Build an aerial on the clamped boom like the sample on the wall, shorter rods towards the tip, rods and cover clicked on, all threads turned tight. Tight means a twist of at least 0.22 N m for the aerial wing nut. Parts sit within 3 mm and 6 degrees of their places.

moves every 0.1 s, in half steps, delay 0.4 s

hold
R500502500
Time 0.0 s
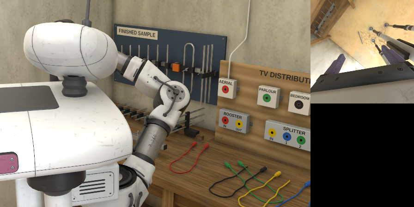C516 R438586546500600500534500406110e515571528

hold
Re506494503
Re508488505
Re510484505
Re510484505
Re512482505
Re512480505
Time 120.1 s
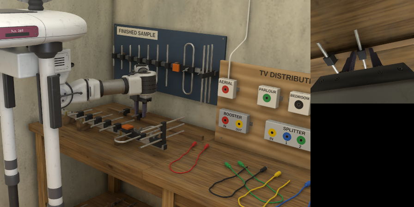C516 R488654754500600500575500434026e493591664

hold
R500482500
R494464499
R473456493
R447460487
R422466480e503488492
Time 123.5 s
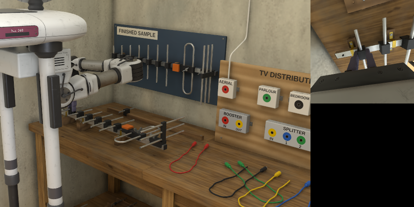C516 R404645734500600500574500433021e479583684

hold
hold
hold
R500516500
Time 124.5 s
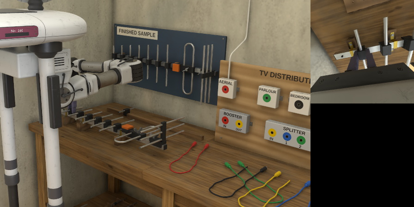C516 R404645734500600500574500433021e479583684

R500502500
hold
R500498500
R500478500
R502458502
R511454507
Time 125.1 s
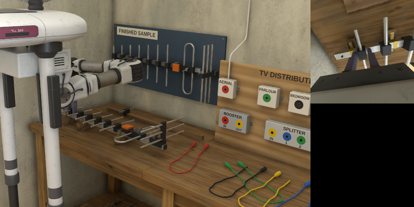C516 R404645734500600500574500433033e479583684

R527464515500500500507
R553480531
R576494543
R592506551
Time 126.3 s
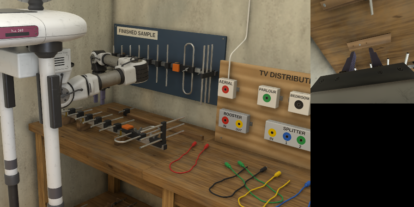C516 R441639754500600499575499434040e485582676

R574522543
R553528531
R532532521
R515522509
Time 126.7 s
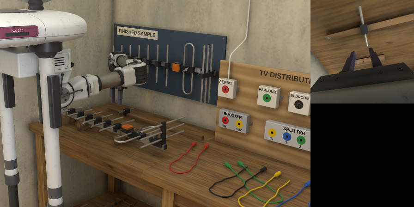C516 R461642765500600499575500434040e483585679

R504508502
hold
hold
R500512500502500500500
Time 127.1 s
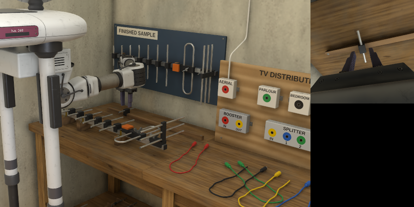C516 R469648770500600499575500434040e482588681

R500526500
R500532500
R500528500500500500460
R500520500
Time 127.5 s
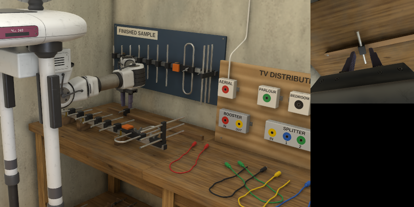C516 R469648770500600500575500434040e482588681

R500510500
hold
hold
hold
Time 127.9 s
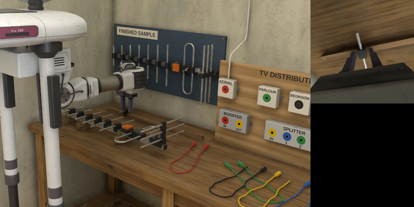C516 R469654770500600500575500434040e482591681

hold
hold
hold
R500482500
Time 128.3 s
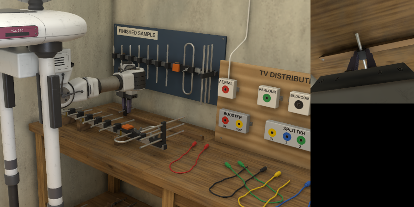C516 R469654770500600500575500434021e482591681

R496464498
R477458492
R453462483e505486492
R428466477
R410472471
R403476467
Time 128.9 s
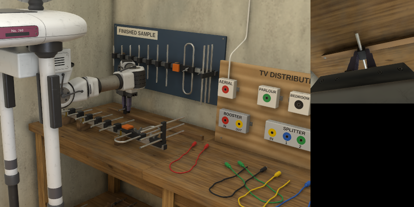C516 R469650770500600500575500434021e482588680

R403478465
R403478467
R403480467
R403480467
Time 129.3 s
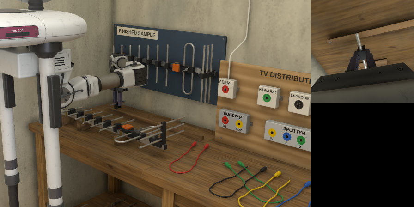C516 R452643764500600500575500434021e483585680

R403478467
R403478469
R403480467
R403482467
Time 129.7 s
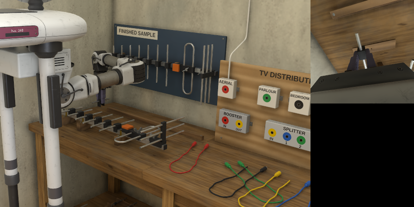C516 R432639757500600500575500434021e480582682

R405486469
R414498472
R432512475
R457528484
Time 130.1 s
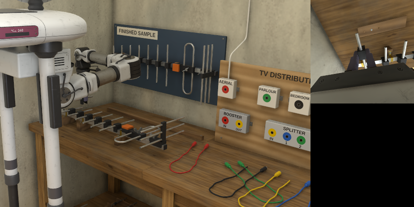C516 R411634750500600500575500434021e474578688

R479536492
R492526497
hold
hold
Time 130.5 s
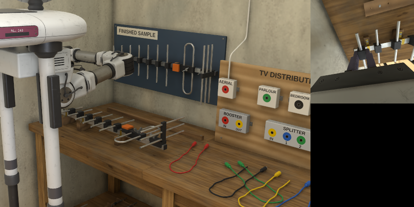C516 R394635745500600500575500434021e467578694

hold
hold
R500510502
R498520502498502500500
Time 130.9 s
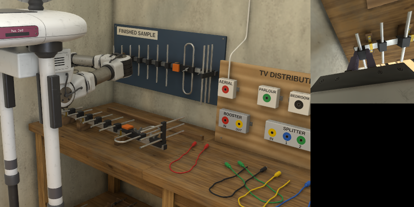C516 R393639744500600500575500434021e467580694

R498524500
R498522500500500500500
R500520500
R500520500
R500520500
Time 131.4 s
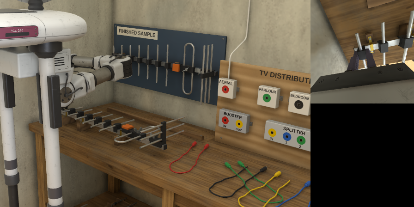C516 R392642745500600499574499433021e467582695

R500526500
R500528500
hold
R500526500
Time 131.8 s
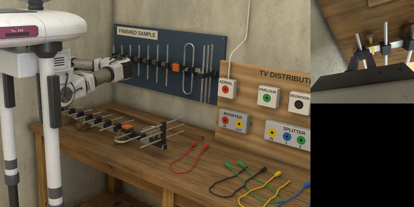C516 R392645745500600500574500433021e467583695

hold
R500524500
R500516500
R500506500
R500502500
R500498500
hold
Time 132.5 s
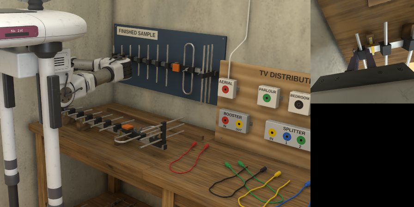C516 R392645745500600500574500433021e467583695

hold
R500500500498500500512
hold
R500502500
R500498500
R500480500
R500460500
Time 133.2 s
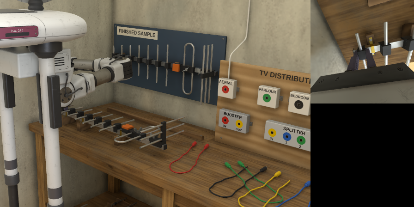C516 R392645745500600500574500433021e467583695

R500440498
R503430492500500500540e503470492
R508422481500500500540e511470485
R511422467500500500540
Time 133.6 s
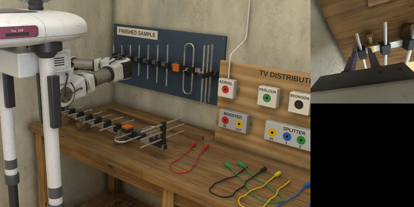C516 R392642745500600499574500433033e467581695

R514424455500500500540
R517432449500500500540
R514446455500500500540
R511462469498500500540
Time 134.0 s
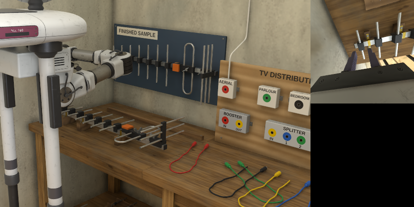C516 R393627742500600500574500433033e469574692

R506480484498500500531
hold
hold
hold
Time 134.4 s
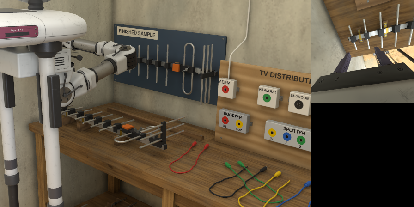C516 R396614732500600500575500433086e473568686

hold
hold
hold
hold
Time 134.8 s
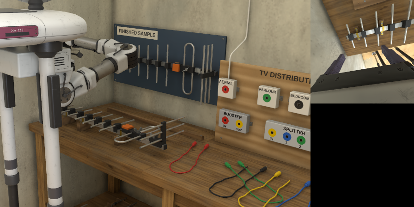C516 R397612731500600500575500433110e473567685

hold
hold
hold
hold
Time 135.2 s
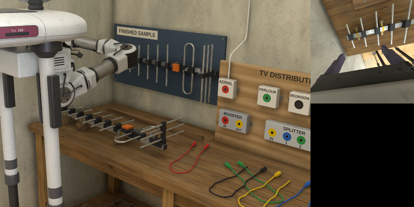C516 R397612731500600499575500433110e473568686

hold
hold
hold
hold
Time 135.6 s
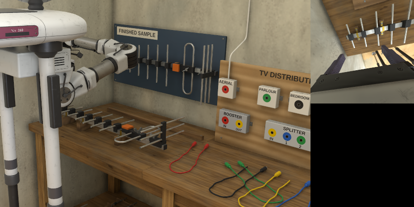C516 R397612731500600499575500433110e473568686

done
